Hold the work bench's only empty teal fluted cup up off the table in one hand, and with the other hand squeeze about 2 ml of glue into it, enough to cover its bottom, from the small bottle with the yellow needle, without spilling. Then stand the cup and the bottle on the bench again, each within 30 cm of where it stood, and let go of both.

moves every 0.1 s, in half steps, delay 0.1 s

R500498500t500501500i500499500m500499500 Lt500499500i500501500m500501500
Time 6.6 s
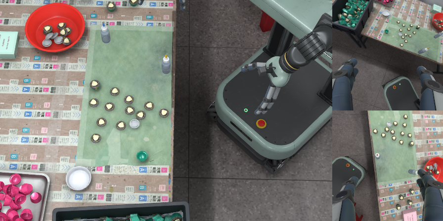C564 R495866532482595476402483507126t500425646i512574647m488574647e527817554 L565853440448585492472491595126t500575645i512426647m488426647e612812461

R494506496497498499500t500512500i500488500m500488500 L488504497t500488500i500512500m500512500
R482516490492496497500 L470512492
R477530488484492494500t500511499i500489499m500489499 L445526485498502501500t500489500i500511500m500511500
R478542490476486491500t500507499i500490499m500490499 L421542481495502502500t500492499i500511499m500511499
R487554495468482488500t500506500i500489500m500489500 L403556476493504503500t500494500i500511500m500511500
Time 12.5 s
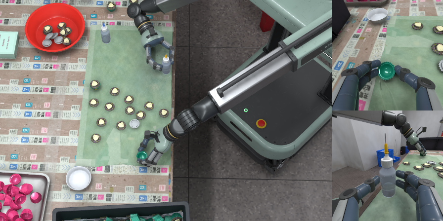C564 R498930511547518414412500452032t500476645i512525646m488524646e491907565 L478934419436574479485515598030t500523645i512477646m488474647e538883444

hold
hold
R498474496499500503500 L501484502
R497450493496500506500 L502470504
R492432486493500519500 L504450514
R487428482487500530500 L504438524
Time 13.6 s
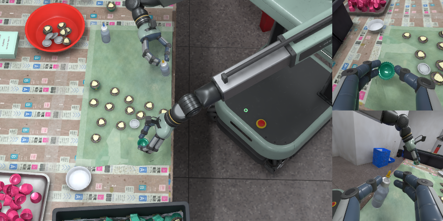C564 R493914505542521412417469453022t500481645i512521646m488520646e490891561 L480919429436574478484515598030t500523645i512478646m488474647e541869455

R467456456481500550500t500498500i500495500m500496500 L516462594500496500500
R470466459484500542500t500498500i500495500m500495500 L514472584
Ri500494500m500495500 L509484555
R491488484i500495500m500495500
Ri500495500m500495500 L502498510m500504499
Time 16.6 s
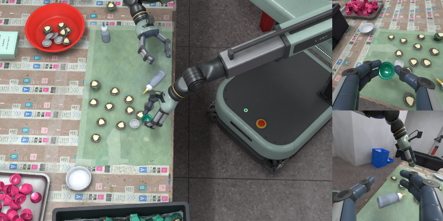C564 R492910506542520411414478454054t500464646i512535647m488535647e490890563 L482914445437574477482515597029t500522645i512478646m488475647e544865468

R518514511509500476500
R522514510509500476500
R523512507509502476500
R521510502509502481500
R513506501
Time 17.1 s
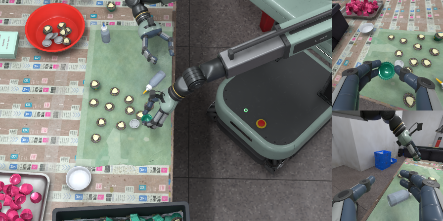C564 R496913508544518412411495454054t500464646i512535647m488535647e492893564 L482914445437574477482515597029t500522645i512478646m488475647e544865468

hold
R502500499501500497500
R502498499
hold
hold
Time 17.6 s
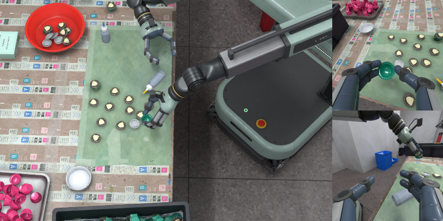C564 R497914508545517412411500454054t500464646i512535647m488535647e493893564 L482914445437574477482515597029t500522645i512478646m488475647e544865468

R498500495506502499500
R493500490513506499500
R492500486523512498500
R493498485530516498500
R493498485536520497500
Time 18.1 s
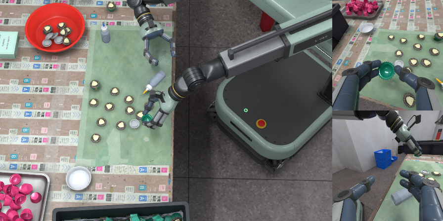C564 R496914507542524412409504458054t500464646i512535647m488535647e494889563 L482914445437574477482515597029t500522645i512478646m488475647e544865468

R493498485540524497500
R493498484544524496500
R493496484544526496500
R493498484544524496500
R493498484545526497500
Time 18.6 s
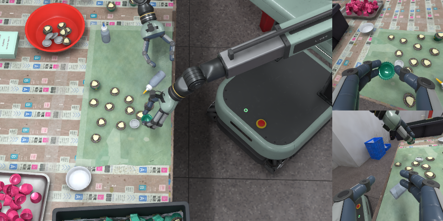C564 R494914504530547417405517475054t500464646i512535647m488535647e500878558 L482914445437574477482515597029t500522645i512478646m488475647e544865468

R493498484545524497500
R493498484545524497500
R492500482544524496500
R492500482546524495500
R492500482544526496500
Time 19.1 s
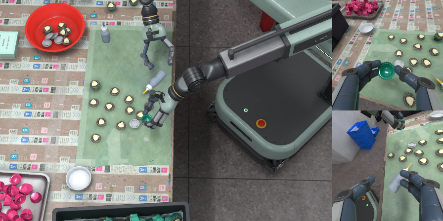C564 R492915501519569431403524497054t500464646i512535647m488535647e505867549 L482914445437574477482515597029t500522645i512478646m488475647e544865468

R493500484545526497500
R493500484545524497500
R493502484545524497500
R493502484544524496500
R493502484544524496500
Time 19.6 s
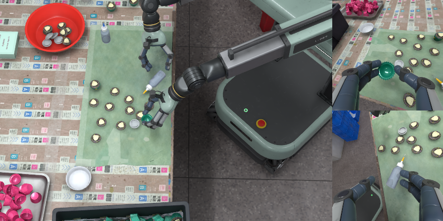C564 R491917498512587452405524521054t500464646i512535647m488535647e506860536 L483914445437574477482515597029t500522645i512478646m488475647e544865468

R493502484545524497500
R493504484547524497500
R493504484547526497500
R493504485545526497500
R496506486545524497500
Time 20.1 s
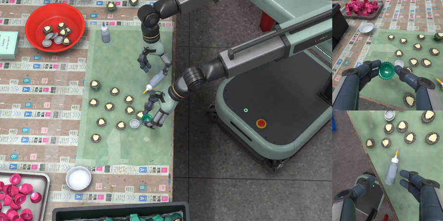C564 R489918496509597479411517543054t500464646i512535647m488535647e505856520 L483914445437574477482515597029t500522645i512478646m488475647e544865468

R496506486544524496500
R497508488544522496500
R495510489540522495500
R497514493534518498500
R498516495525514497500
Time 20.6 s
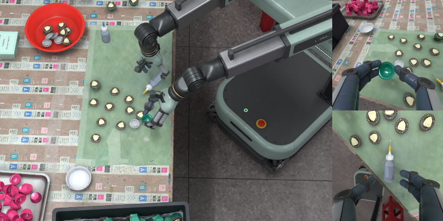C564 R488920494511599506420505559054t500464646i512535647m488535647e501858504 L482914445437574477482515597029t500522645i512478646m488475647e544865468

R498512496517508499500
R501506497
hold
hold
hold
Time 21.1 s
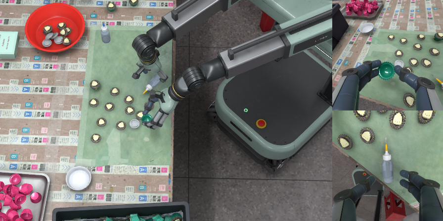C564 R488922494512598515423500563054t500464646i512535647m488535647e500860500 L483914445437574477482515597029t500522645i512478646m488475647e544865468

R501516502t500501500i500499500
R502534505498498501500t500504499i500496499m500497499
R503552507t500504500m500496500
R506558508t500504499
R506554508t500501500i500499500
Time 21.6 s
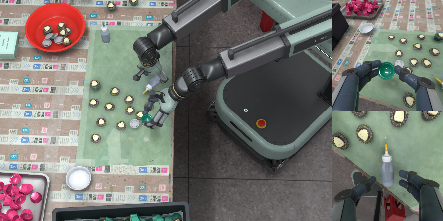C564 R488929495512598515422500563047t500468645i512531646m488532646e501865501 L482914445437574477482515597029t500522645i512478646m488475647e544865468

R505542506
R504526505
hold
hold
Rt500505500i500495500m500495500
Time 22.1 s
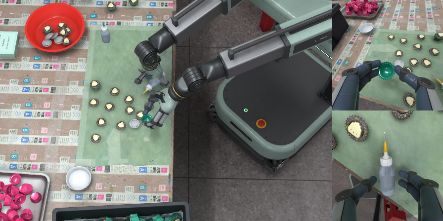C564 R489934496512598514422500563046t500468645i512531646m488531647e501870502 L482914445437574477482515597029t500522645i512478646m488475647e544865468

hold
Rm500495500
Rt500505500i500495500m500495500
Rt500504500i500496500m500495500
Rt500504500i500496500m500495500
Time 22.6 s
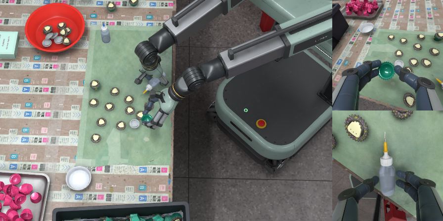C564 R489934496512598514422500563033t500474645i512525646m488524647e502870502 L482914445437574477482515597029t500522645i512478646m488475647e544865468

Rt500499500i500495500m500495500
Rt500502500i500499500m500499500
Rt500505499i500498499m500497499
Rm500498499
Rt500506498i500497499m500497499
